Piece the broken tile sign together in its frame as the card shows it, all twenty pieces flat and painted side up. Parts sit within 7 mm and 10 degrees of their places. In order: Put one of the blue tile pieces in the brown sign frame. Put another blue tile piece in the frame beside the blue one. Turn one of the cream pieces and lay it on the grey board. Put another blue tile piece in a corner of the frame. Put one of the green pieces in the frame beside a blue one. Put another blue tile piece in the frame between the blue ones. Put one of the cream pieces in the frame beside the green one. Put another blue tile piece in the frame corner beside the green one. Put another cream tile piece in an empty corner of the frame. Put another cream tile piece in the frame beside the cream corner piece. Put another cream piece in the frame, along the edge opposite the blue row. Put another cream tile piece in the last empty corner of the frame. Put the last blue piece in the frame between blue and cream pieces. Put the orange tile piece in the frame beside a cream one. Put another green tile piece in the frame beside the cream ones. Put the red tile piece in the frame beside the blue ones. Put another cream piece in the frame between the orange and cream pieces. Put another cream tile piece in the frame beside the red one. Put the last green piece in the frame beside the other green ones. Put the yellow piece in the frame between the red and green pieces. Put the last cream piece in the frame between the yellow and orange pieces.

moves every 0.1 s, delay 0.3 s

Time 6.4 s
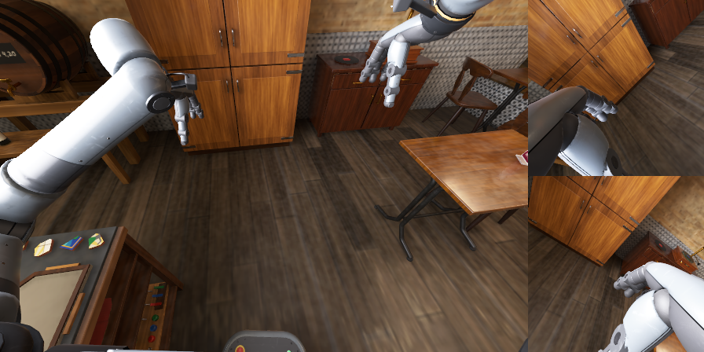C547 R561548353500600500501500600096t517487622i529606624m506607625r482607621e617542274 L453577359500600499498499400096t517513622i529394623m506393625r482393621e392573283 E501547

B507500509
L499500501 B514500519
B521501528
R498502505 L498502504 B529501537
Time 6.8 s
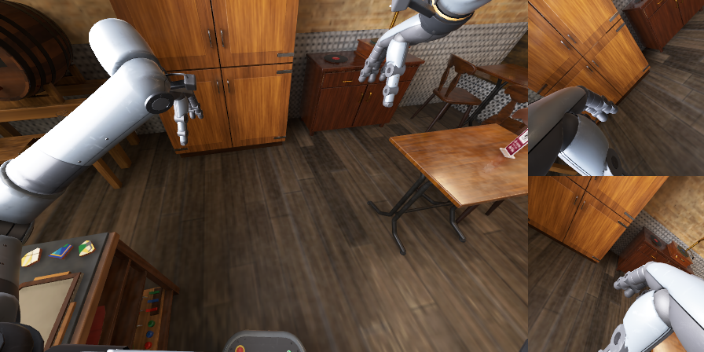C547 R560548353500600500501500600096t517487622i529606623m506607625r482607621e617542274 L453577359500600499498499400096t517513622i529394623m506393625r482393621e392573282 E501547

B536501545
B542502552
L498501501 B548503560
R498500501 B553503565
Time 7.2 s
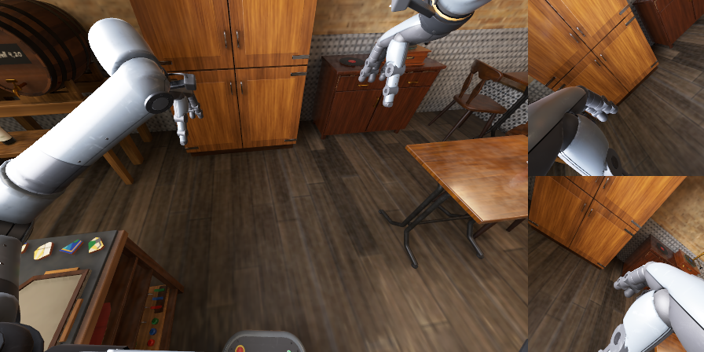C547 R560548354500600501501499600096t517487622i529606623m506607625r482607621e617542275 L453576359500600500498500400096t517513622i529394623m506393625r482393621e391573283 E501547

R497500502 B557504569
B560504574
B563505578
B566505579
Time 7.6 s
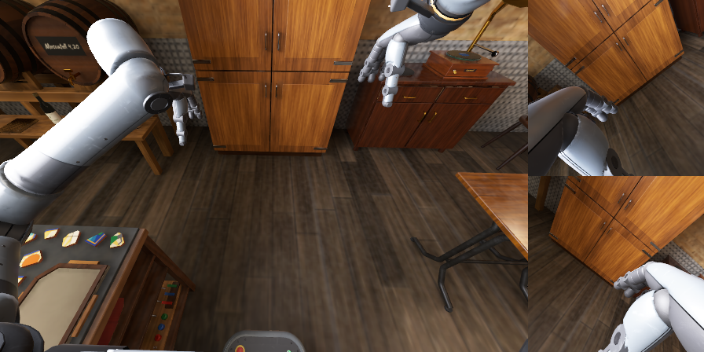C547 R560548354500600500501500600096t517487622i529606624m506607625r482607621e616542275 L452577359500600499498499400096t517513622i529394623m506393625r482393621e391574282 E501547

B567505581
B567505580
B566505581
R498499499 B565505579
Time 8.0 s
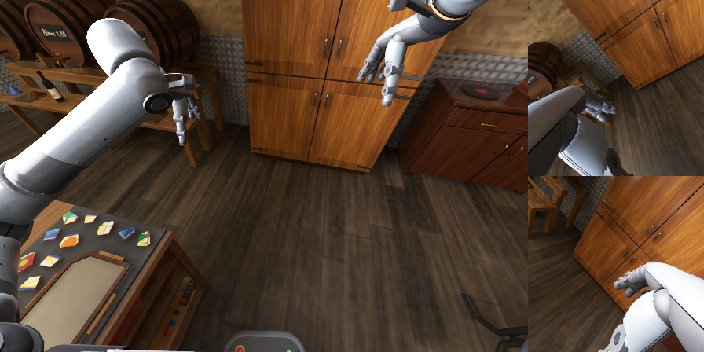C547 R560548354499600500501500600096t517487622i529606623m506607625r482607621e616542275 L452577359500600499498499400096t517513622i529394623m506393625r482393621e391573282 E501547

B562505576
B559504571
B555504566
B550503560
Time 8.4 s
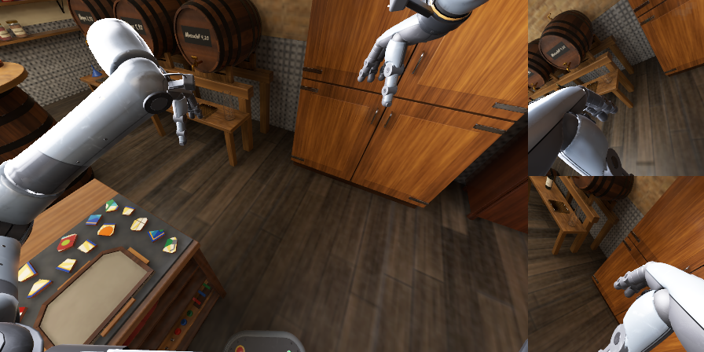C548 R560548354500600500501500600096t517487622i529606623m506607625r482607621e616542274 L452577359500600499498499400096t517513622i529394623m506393625r482393621e391573281 E501547

B545503555
B539503546
R501498497 B532502539
B525502529
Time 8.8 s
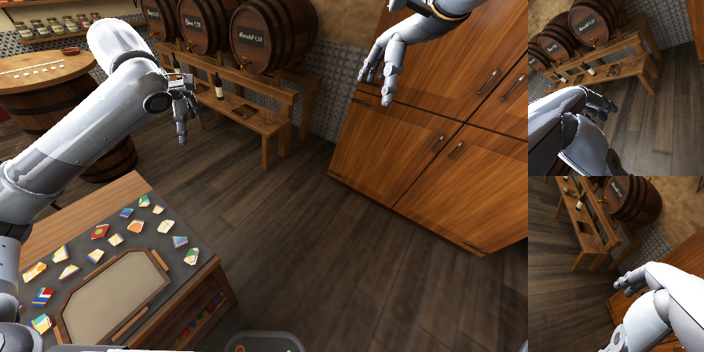C548 R560548354500600500501500600096t517487622i529606623m506607625r482607621e617542274 L452577359501600499498499400096t517513622i529394623m506393625r482393621e392573281 E501547

L502498497 B518501520
R502499496 B511501512
R503499496
hold
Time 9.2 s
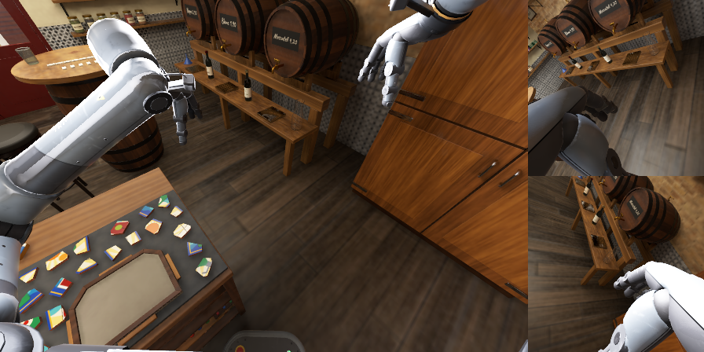C548 R560548354500600500501500600096t517487622i529606623m506607625r482607621e617541273 L453577359501600499498499400096t517513622i529394623m506393625r482393621e392573281 E501547

L501499498
hold
hold
hold
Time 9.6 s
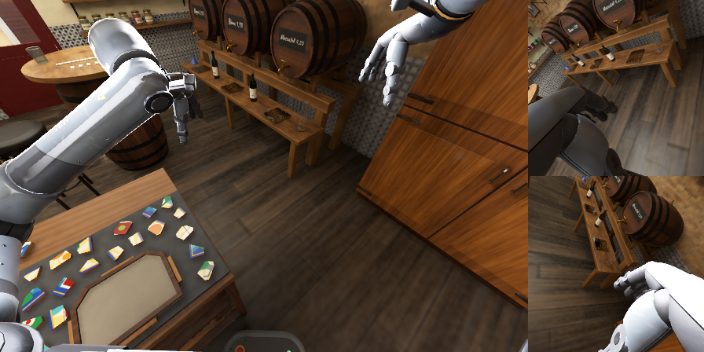C547 R561548354500600500501500600096t517487622i529606623m506607625r482607621e617542274 L453577359501600499498499400096t517513622i529394623m506393625r482393621e392573282 E501547

hold
R500500499
hold
hold
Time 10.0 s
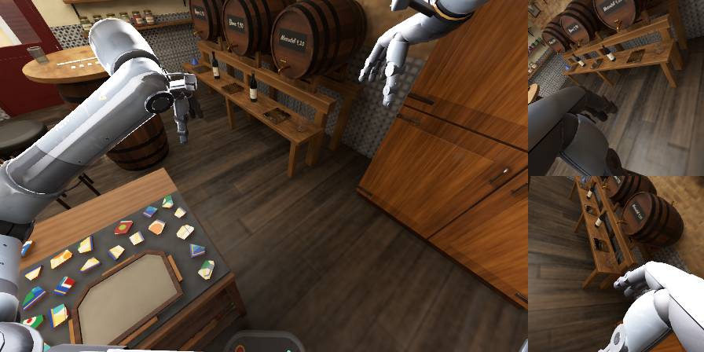C547 R561548354500600500501500600096t517487622i529606623m506607625r482607621e617542274 L453577359501600499498499400096t517513622i529394623m506393625r482393621e392573282 E501547

E504501
E523505
E554512
E588519
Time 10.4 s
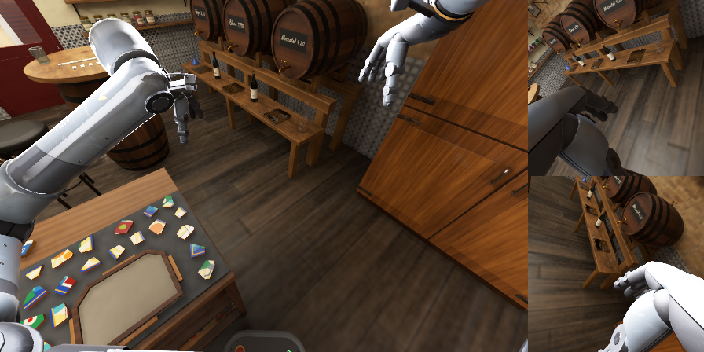C547 R560548354500600500501500600096t517487622i529606623m506607625r482607621e617542274 L453577359501600499498499400096t517513622i529394623m506393625r482393621e392573282 E501547

E615525
E626528
E620527
E597521
